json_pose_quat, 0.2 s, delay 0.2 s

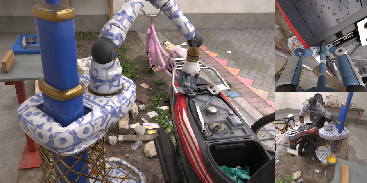R 454 -195 49, 0 0 -100, -21 -98 0, 8, tips 0 -12 145, 11 1 145, -7 10 145. Base. Camera -672 -775 705, 68 55 -49, 64 -76 3
{"arm": {"position": [0.454, -0.195, 0.049], "rotation": [0.002, -0.994, 0.106, 0.002], "gripper": 0.008, "thumb": [0.000, -0.012, 0.145], "index": [0.011, 0.001, 0.145], "middle": [-0.007, 0.010, 0.145]}, "base": [0.000, 0.000, 0.000]}

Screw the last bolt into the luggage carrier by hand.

{"arm": {"position": [0.454, -0.195, 0.048], "rotation": [0.000, -0.932, 0.363, 0.001], "gripper": 0.000, "thumb": [0.000, -0.005, 0.141], "index": [-0.001, 0.006, 0.141], "middle": [-0.003, -0.007, 0.139]}, "base": [0.000, 0.000, -0.001]}
